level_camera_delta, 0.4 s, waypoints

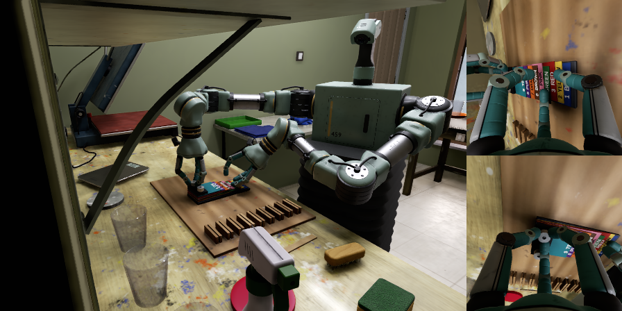R -130 383 876, 0 100 -1, 96 0 27, 15, tips 0 -15 146, 13 8 146, -13 9 146. L -4 399 935, -71 70 2, 46 45 76, 37, tips 0 26 146, 23 -13 146, -23 -14 146. Base. Camera 445, 0 32 95, 100 1 0

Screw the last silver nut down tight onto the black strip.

R499500499501627499485t500518491i480489487m518486488 L499511499500500499515t500510503i500500500m486501502 B500500500
